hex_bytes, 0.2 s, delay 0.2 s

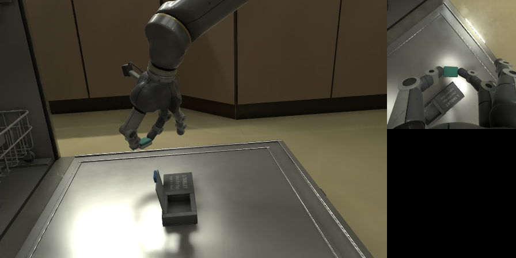R -135 311 737, -33 90 28, 62 -1 78, 32, tips 0 -30 176, 30 103 172, 0 25 178, -30 103 172. Camera 424, -2 37 93, 100 5 0

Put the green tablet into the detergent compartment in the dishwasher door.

6D975073288480C647E4A80081D7F68007DF8198007D37ED8007DF819
